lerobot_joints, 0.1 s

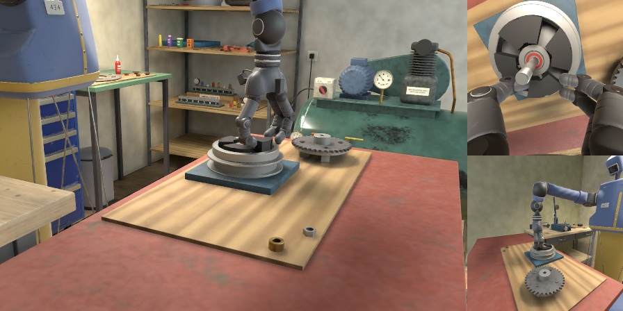R joints 106 33 -119 92 -70 12 89, 838 -233 95, 0 -1 -100, 52 85 -1, 50, tips 0 -38 166, 15 32 160, -15 38 165. Torso joints 716. Camera 1045 -1259 374, -25 92 -29, 96 27 3
{"j1.pos": 106.2, "j2.pos": 33.3, "j3.pos": -118.9, "j4.pos": 92.0, "j5.pos": -70.2, "j6.pos": 12.3, "j7.pos": 89.0, "grip.pos": 33, "thumb_x.pos": 0.0, "thumb_y.pos": -38.0, "thumb_z.pos": 165.6, "index_x.pos": 15.2, "index_y.pos": 32.4, "index_z.pos": 159.5, "middle_x.pos": -15.2, "middle_y.pos": 37.6, "middle_z.pos": 165.0, "t1.pos": 716.4}

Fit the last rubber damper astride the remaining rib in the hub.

{"j1.pos": 106.0, "j2.pos": 33.7, "j3.pos": -118.9, "j4.pos": 92.2, "j5.pos": -69.6, "j6.pos": 12.0, "j7.pos": 89.0, "grip.pos": 36, "thumb_x.pos": 0.0, "thumb_y.pos": -42.5, "thumb_z.pos": 165.1, "index_x.pos": 15.2, "index_y.pos": 32.3, "index_z.pos": 159.4, "middle_x.pos": -15.2, "middle_y.pos": 37.2, "middle_z.pos": 165.1, "t1.pos": 716.1}
